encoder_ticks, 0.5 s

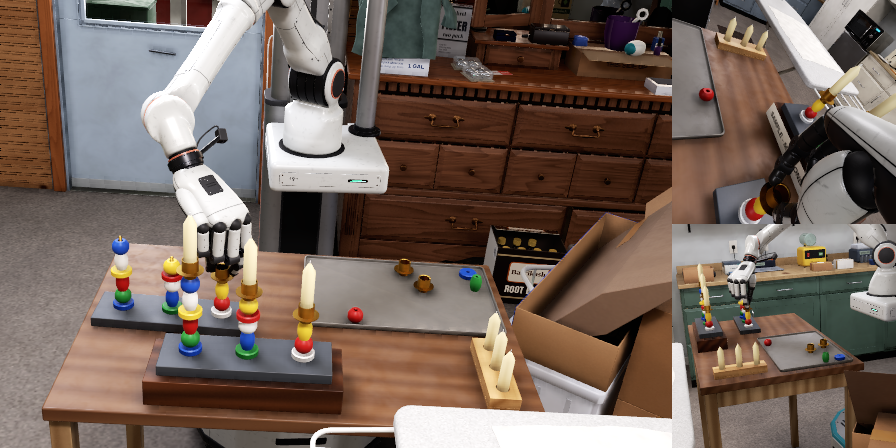R joints 33 36 89 30 63 -118, 654 -219 130, 1 2 -100, 77 64 2, 5, tips 9 46 176, 32 82 178, 10 63 99, -14 59 89, -31 58 80. Torso joints 536. Camera 1935 -219 874, -88 14 -45, 12 99 8
2422,2453,3061,2390,2762,708,5,9,46,176,32,82,178,10,63,99,-14,59,89,-31,58,80,536

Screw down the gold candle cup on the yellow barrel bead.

2422,2453,3061,2391,2760,708,8,21,42,176,22,87,178,10,63,98,-14,58,88,-30,58,79,536
